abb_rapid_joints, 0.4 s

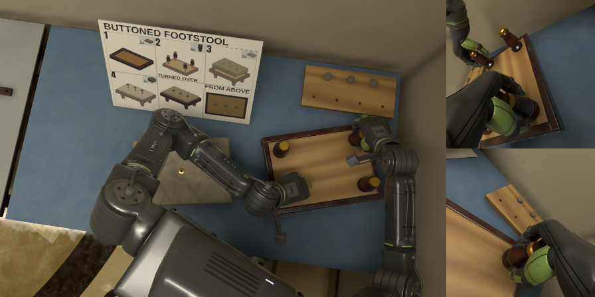R joints 38 30 -41 87 50 -64 -7, 545 -142 78, -2 -1 -100, 77 64 -2, 38, tips 15 21 124, 21 74 125, 4 74 125, -12 69 122, -28 71 109. L joints 41 17 -85 123 12 -85 57, 295 -67 81, -1 1 -100, -80 61 1, 38, tips 15 -22 124, 21 -76 125, 4 -76 125, -12 -70 122, -28 -73 109. Torso joints 453. Base. Camera 129 47 1236, 15 10 -98, 55 -83 0
T_ROB_R: MoveAbsJ [38.0,30.0,-40.9,87.3,49.9,-64.1,-7.1], vmax, fine, tool0;
T_ROB_R: g_MoveTo 37.9;
T_ROB_R: Set_thumb [15.2,20.7,123.9];
T_ROB_R: Set_index [21.0,73.7,125.0];
T_ROB_R: Set_middle [3.6,73.6,125.1];
T_ROB_R: Set_ring [-12.0,69.1,122.0];
T_ROB_R: Set_little [-27.6,71.1,109.1];
T_ROB_L: MoveAbsJ [40.8,17.3,-85.3,123.0,12.4,-85.2,57.4], vmax, fine, tool0;
T_ROB_L: g_MoveTo 38.4;
T_ROB_L: Set_thumb [15.0,-22.3,124.0];
T_ROB_L: Set_index [21.2,-75.6,125.2];
T_ROB_L: Set_middle [4.0,-75.9,125.1];
T_ROB_L: Set_ring [-12.0,-70.3,121.9];
T_ROB_L: Set_little [-27.6,-72.6,109.1];
Set_torso [453.2];
Set_base [0.0,0.0,0.0];

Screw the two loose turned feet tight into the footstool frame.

T_ROB_R: MoveAbsJ [34.6,27.2,-39.6,92.9,31.4,-68.9,17.8], vmax, fine, tool0;
T_ROB_R: g_MoveTo 22.2;
T_ROB_R: Set_thumb [16.1,35.8,120.8];
T_ROB_R: Set_index [21.1,63.9,124.0];
T_ROB_R: Set_middle [3.7,67.7,124.3];
T_ROB_R: Set_ring [-12.1,68.9,122.0];
T_ROB_R: Set_little [-27.6,70.8,109.1];
T_ROB_L: MoveAbsJ [47.7,22.0,-87.6,121.9,25.6,-70.0,41.4], vmax, fine, tool0;
T_ROB_L: g_MoveTo 23.3;
T_ROB_L: Set_thumb [16.1,-36.5,120.6];
T_ROB_L: Set_index [21.1,-64.6,124.1];
T_ROB_L: Set_middle [4.1,-70.5,124.2];
T_ROB_L: Set_ring [-13.0,-69.3,122.0];
T_ROB_L: Set_little [-27.6,-70.6,109.1];
Set_base [0.0,-0.1,0.0];
